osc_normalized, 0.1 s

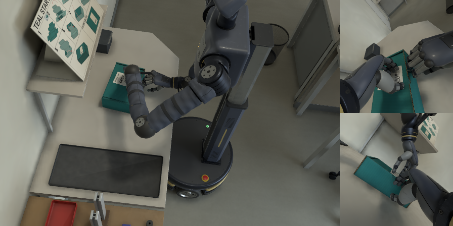R 349 -17 58, 68 0 -73, 73 0 68, 29, tips 15 26 124, 21 68 126, 4 72 127, -13 69 122, -27 71 109. L 416 -21 99, 1 0 -100, -17 99 0, 40, tips 16 -19 125, 21 -74 126, 4 -74 125, -13 -74 122, -28 -77 109. Base. Camera 261 1092 1531, -3 -55 -83, -99 -10 10

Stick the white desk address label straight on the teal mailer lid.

[0.013, -0.101, 0.036, 0.002, 0.018, -0.003, -0.42, 0.000, -0.032, 0.000, 0.000, 0.033, 0.000, 0.000, 0.018, -0.006, 0.006, 0.007, 0.007, 0.006, 0.028, 0.001, 0.000, 0.000, 0.066, 0.000, 0.000, 0.000, -0.52, -0.008, -0.014, 0.002, 0.006, 0.021, 0.002, -0.001, -0.014, 0.001, 0.000, -0.023, -0.006, 0.000, 0.000, 0.000, 0.000, 0.000, 0.000]
